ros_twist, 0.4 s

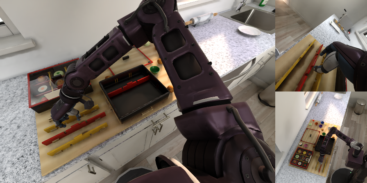R 408 69 994, 0 0 -100, 0 100 0, 26, tips 13 13 105, 12 66 106, 5 37 62, -9 34 55, -18 32 50. Base. Camera 115 -41 1420, 53 -32 -79, -52 -85 0

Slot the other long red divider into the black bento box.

twist: {linear: {x: 0.002, y: -0.001, z: -0.061}, angular: {x: 0.00, y: 0.00, z: 0.00}}
gripper: {position: 0.026}
thumb: {thumb_x: 0.000, thumb_y: 0.000, thumb_z: 0.000}
index: {index_x: 0.000, index_y: 0.000, index_z: 0.000}
middle: {middle_x: 0.000, middle_y: 0.000, middle_z: 0.000}
ring: {ring_x: 0.000, ring_y: 0.000, ring_z: 0.000}
little: {little_x: 0.000, little_y: 0.000, little_z: 0.000}
cmd_vel: {linear: {x: 0.000, y: 0.000}, angular: {z: 0.000}}
